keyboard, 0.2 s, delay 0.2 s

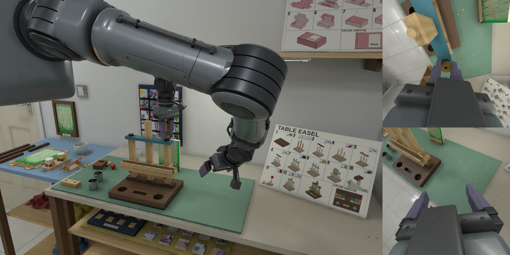R 87 401 819, -28 68 68, 92 0 39, 94. L -99 330 997, 0 100 0, 77 0 64, 25. Base. Camera 605, 0 29 96, 100 0 0

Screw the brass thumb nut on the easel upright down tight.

L> r1 e23 x6
